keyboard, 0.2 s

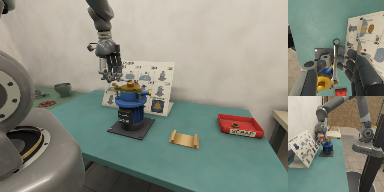R -164 157 668, 3 100 6, 38 -7 92, 7, tips 0 -17 176, 30 13 178, 0 13 177, -30 14 177. Camera 371, -1 36 93, 100 2 0

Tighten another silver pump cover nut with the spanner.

> d8 f2 s4 x7
